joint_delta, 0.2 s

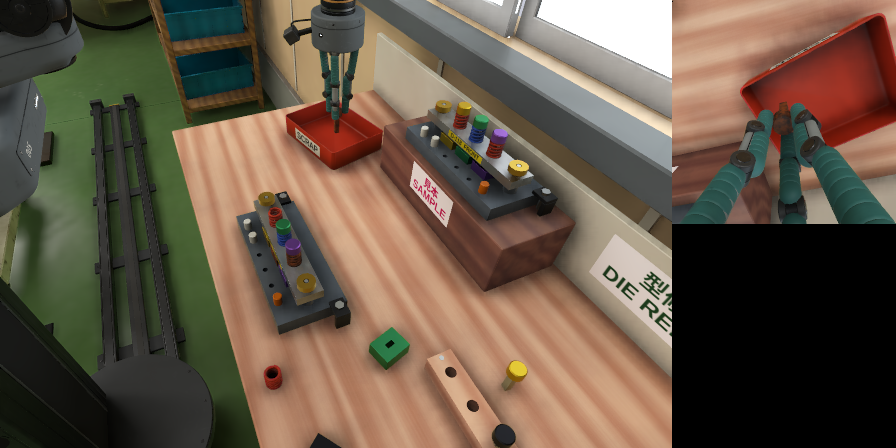R joints -27 14 61 66 -17 62 -32, 663 177 121, 0 0 -100, -48 88 0, 23. Torso joints 865. Base. Camera 336 -571 580, 28 65 -70, 92 -39 1

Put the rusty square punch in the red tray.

R499503503505507484501495 B500500500
